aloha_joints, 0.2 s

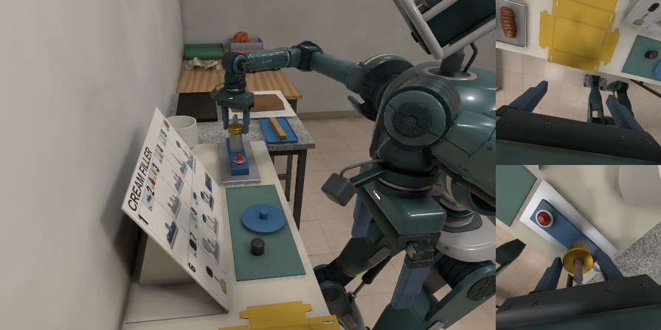R joints 100 68 -95 101 -85 94 158, 445 -363 121, 0 0 -100, 82 -58 0, 62. L joints 122 80 -91 121 -69 112 -135, 321 350 237, 0 -1 -100, 0 -100 1, 110. Torso joints 359. Base. Camera 531 646 567, -11 -86 -50, -99 12 0
[2.132, 1.396, -1.596, 2.105, -1.197, 1.960, -2.356, 1.00, 1.752, 1.184, -1.655, 1.761, -1.489, 1.643, 2.763, 0.57, 0.359, 0.000, 0.000, 0.000]

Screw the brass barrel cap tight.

[2.132, 1.396, -1.596, 2.105, -1.197, 1.960, -2.356, 1.00, 1.738, 1.185, -1.643, 1.763, -1.495, 1.643, 2.510, 0.57, 0.359, 0.000, 0.000, 0.000]
